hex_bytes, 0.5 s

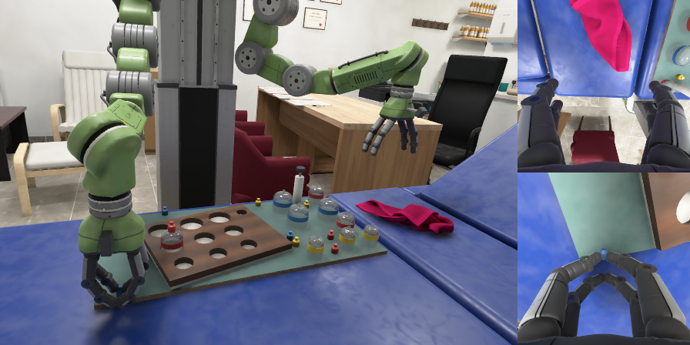R -204 394 461, 0 100 0, 98 0 19, 5, tips 18 -10 147, 18 11 147, -18 7 146, -18 -5 146. L 406 248 965, 0 100 0, -92 0 -38, 126, tips 18 74 147, 18 -74 147, -18 -74 147, -18 74 147. Base. Camera 1134, 3 34 94, 100 -7 0

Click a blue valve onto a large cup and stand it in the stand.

8908FA5EA800800800FFF80083B7DD8007A77C88007AD7C98008547CE800800800800800800000800800800800800800800800800800800800800800800
